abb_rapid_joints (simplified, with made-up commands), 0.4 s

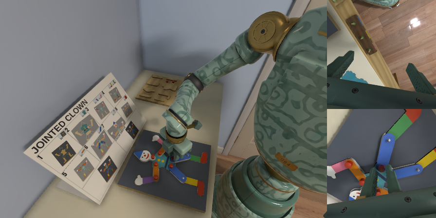R joints 25 37 -32 116 95 -138 86, 388 -241 55, 0 0 -100, -15 99 0, 19. L joints 107 32 -111 115 -114 86 -124, 412 119 178, 0 0 -100, 0 100 0, 110. Torso joints 336. Base. Camera 596 7 603, -39 -61 -69, -85 53 1
T_ROB_R: MoveAbsJ [25.0,36.8,-32.0,116.2,94.9,-137.7,86.4], v10, fine, tool0;
T_ROB_R: g_MoveTo 18.9;
T_ROB_L: MoveAbsJ [106.5,32.5,-110.7,114.9,-114.2,86.2,-124.2], v10, fine, tool0;
T_ROB_L: g_MoveTo 110.0;
Set_torso [336.3];
Set_base [0.0,0.0,0.0];

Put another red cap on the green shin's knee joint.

T_ROB_R: MoveAbsJ [20.6,43.8,-26.0,122.6,100.6,-138.5,79.7], v150, fine, tool0;
T_ROB_R: g_MoveTo 22.1;
T_ROB_L: MoveAbsJ [106.4,32.4,-110.7,114.9,-114.2,86.2,-124.2], v10, fine, tool0;
Set_base [0.0,0.1,0.0];
